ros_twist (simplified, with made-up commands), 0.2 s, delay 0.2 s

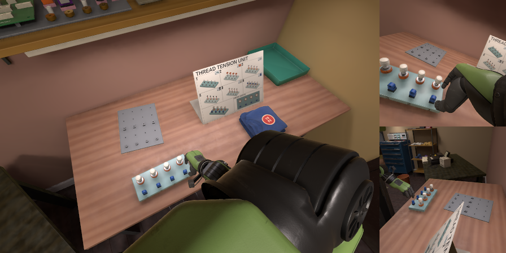R 306 -207 101, 13 21 -97, 93 -36 4, 22, tips 15 21 124, 15 72 125, 6 44 74, -10 40 66. Base. Head -40 57. Camera 103 -45 836, 41 -35 -84, -64 -77 0

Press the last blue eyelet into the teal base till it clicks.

twist: {linear: {x: -0.020, y: -0.022, z: 0.053}, angular: {x: -0.08, y: 0.11, z: 0.02}}
gripper: {position: 0.022}
thumb: {thumb_x: 0.000, thumb_y: 0.000, thumb_z: 0.000}
index: {index_x: 0.000, index_y: 0.000, index_z: 0.000}
middle: {middle_x: 0.000, middle_y: 0.000, middle_z: 0.000}
ring: {ring_x: 0.000, ring_y: 0.000, ring_z: 0.000}
cmd_vel: {linear: {x: 0.000, y: 0.000}, angular: {z: 0.00}}
head: {pan: 0.00, tilt: 0.00}
